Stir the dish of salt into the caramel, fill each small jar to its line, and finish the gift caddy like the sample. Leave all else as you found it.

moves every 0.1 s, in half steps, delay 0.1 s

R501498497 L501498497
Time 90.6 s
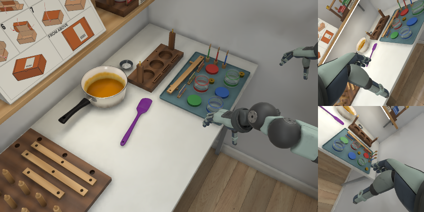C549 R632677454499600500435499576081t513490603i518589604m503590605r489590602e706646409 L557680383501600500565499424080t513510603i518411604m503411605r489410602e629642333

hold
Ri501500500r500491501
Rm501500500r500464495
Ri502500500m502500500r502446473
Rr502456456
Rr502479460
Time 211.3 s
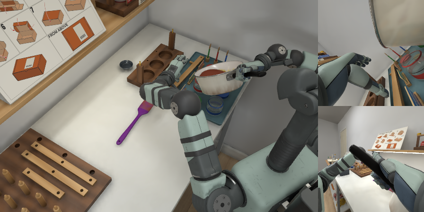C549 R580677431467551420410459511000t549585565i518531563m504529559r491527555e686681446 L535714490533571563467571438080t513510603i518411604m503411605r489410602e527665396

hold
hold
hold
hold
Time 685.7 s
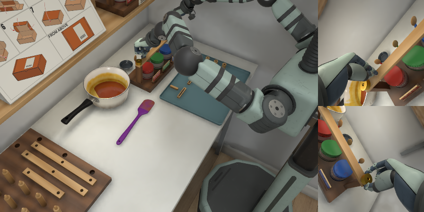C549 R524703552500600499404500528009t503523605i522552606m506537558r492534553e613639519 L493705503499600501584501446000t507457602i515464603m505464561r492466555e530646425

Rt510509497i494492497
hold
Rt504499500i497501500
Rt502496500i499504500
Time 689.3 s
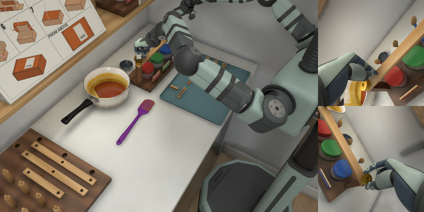C549 R524703552500600499404500528005t500526605i525550606m506537558r492534553e613639519 L493705503499600501584501446000t507457602i515464603m505464561r492466555e530646425

Rt511506498i493494497
Rt511507498i493493497
Rt511508498
Rt510509497i495492497
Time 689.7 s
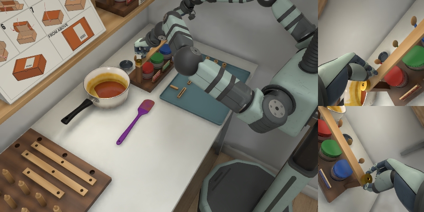C549 R524704552500600499404500528011t506522605i517554606m506537558r492534553e613640519 L493705503499600501584501446000t507457602i515464603m505464561r492466555e530646425

hold
Rt504499500i497502500
Rt502496500i499505500
Rt500496500i501505500
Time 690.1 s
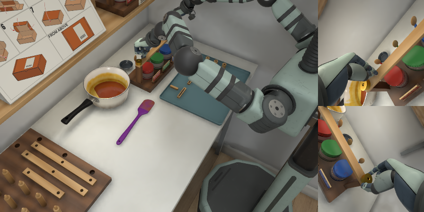C549 R524704552500600499404500528014t512520605i512556606m506537558r492534553e613639519 L493705503499600501584501446000t507457602i515464603m505464561r492466555e530646425

Rt495498500i506502500
Rt489501500i511498500
Rt485505500i513494500
Rt488508500i510493500
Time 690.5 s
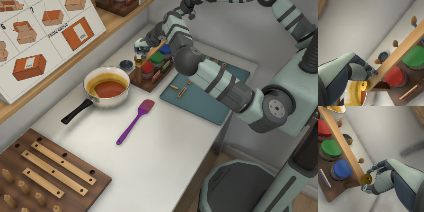C549 R524703552500600499404500528018t505517605i521558606m506537558r492534553e613639519 L493705503499600501584501446000t507457602i515464603m505464561r492466555e530646425

Rt496509500i504492500
Rt504511500i497491499
Rt508511499i494489497
Rt509507500i494492498
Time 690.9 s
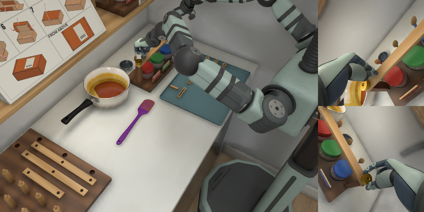C549 R524703552500600499404500528005t498526605i527550606m506537558r492534553e613639519 L493705503499600501584501446000t507457602i515464603m505464561r492466555e530646425

hold
Rt509505499i495493497
Rt510505499i495494497
Rt511506499i494494497
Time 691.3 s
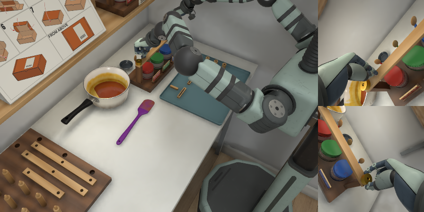C549 R524703552500600499404500528006t501525605i524551606m506537558r492534553e613639519 L493705503499600501584501446000t507457602i515464603m505464561r492466555e530646425

Rt511507498i493493497
Rt511508498i493493497
Rt511509497
Ri496491497
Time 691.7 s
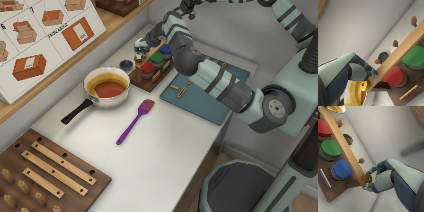C549 R524704552500600499404500528012t507521605i516555606m506537558r492534553e613639519 L493705503499600501584501446000t507457602i515464603m505464561r492466555e530646425

Rt504500500i497501500
Rt502497500i498504500
Rt501496500i500505500
Rt497497500i503503500
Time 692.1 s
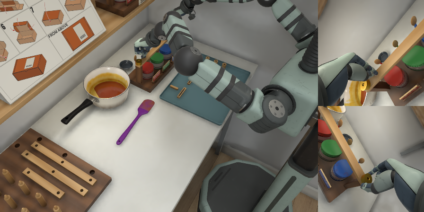C549 R524703552500600499404500528016t512519605i512558606m506537558r492534553e613639519 L493705503499600501584501446000t507457602i515464603m505464561r492466555e530646425

Rt491500500i509500500
Rt486504500i513496500
Rt486507500i513493500
Rt493508500i507492500
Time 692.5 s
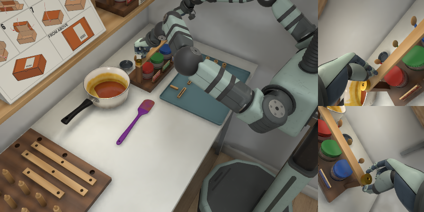C549 R524703552500600499404500528016t502519605i523558606m506537558r492534553e613639519 L493705503499600501584501446000t507457602i515464603m505464561r492466555e530646425

Rt502510500i500491499
Rt508511500i495489498
Rt509510499i494490497
Rt509506500i495493498
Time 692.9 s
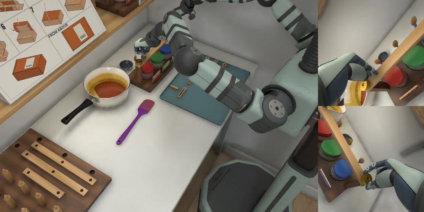C549 R524703552500600499404500528004t499526605i526550606m506537558r492534553e613639519 L493705503499600501584501446000t507457602i515464603m505464561r492466555e530646425

Ri494493497
Rt509505499i494494497
Rt510506498i493494497
R502500499t511506498i493494497
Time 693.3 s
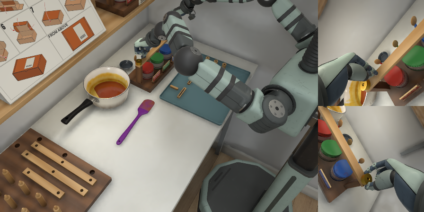C549 R524703552500600499404500528007t501525605i523551606m506537558r492534553e613639519 L493705503499600501584501446000t507457602i515464603m505464561r492466555e530646425

Rt512507498i494493497
Rt511509498i495492497
Rt510510498i496491498
hold
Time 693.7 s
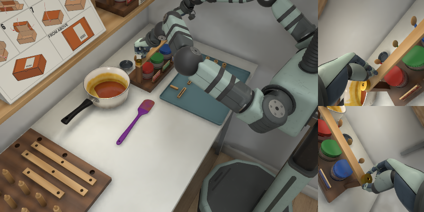C549 R524704552500600499404500528012t508521605i516555606m506537558r492534553e613640519 L493705503499600501584501446000t507457602i515464603m505464561r492466555e530646425

Rt503498500i498502500
Rt501496499i499505499
Rt499496499i501505499
Rt493498500i506502500
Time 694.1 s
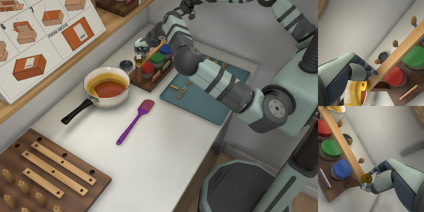C549 R524704552500600499404500528017t513518605i513558605m506537558r492534553e613640519 L493705503499600501584501446000t507457602i515464603m505464561r492466555e530646425

Rt488502500i512498500
Rt485506500i514494500
Rt490508500i510493500
Rt498509500i503492500
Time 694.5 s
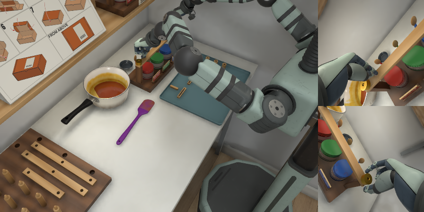C549 R524704552500600499404500528016t501518605i524557605m506537558r492534553e613640519 L493705503499600501584501446000t507457602i515464603m505464561r492466555e530646425

Rt505511500i496490499
Rt508511499i493489497
Rt509507500
Ri495493498
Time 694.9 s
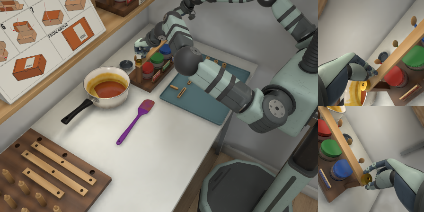C549 R524704552500600499404500528004t499527605i525550606m506537558r492534553e613640519 L493705503499600501584501446000t507457602i515464603m505464561r492466555e530646425

Rt509505499i495494497
Rt510506499i494494498
Rt511506498i494494497
Rt511507498i493493497
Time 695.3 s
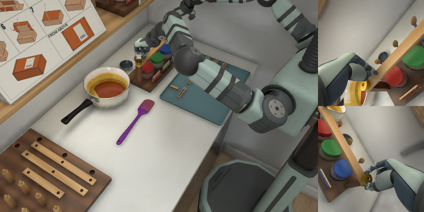C549 R524704552500600499404500528008t502524605i522552606m506537558r492534553e613640519 L493705503499600501584501446000t507457602i515464603m505464561r492466555e530646425

Rt511508498i494492497
Rt510509497i494492497
Rt509510497
Rt504500500i497501500
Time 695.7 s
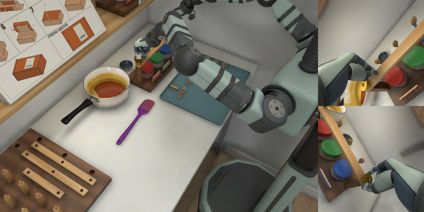C549 R524704552500600499404500528013t510520605i514555606m506537558r492534553e613640519 L493705503499600501584501446000t507457602i515464603m505464561r492466555e530646425

Rt502497500i499504500
Rt500496500i500505500
Rt496497500i505503500
Rt490501500i510500500
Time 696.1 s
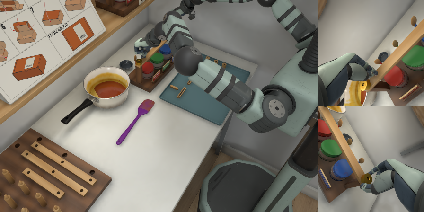C549 R524704552500600499404500528017t512518605i512558606m506537558r492534553e613640519 L493705503499600501584501446000t507457602i515464603m505464561r492466555e530646425

Rt486505500i514495500
Rt487507500i512493500
Rt494508500i505492500
Rt502510500i498491499
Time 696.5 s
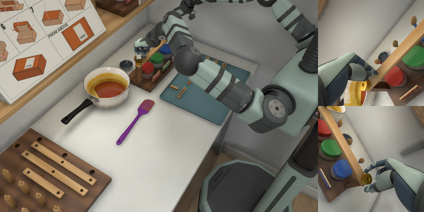C549 R524704552500600499404500528012t497521605i528554606m506537558r492534553e613640519 L493705503499600501584501446000t507457602i515464603m505464561r492466555e530646425

Rt508512499i494489497
Rt510507500
Ri495493498
Ri495493498
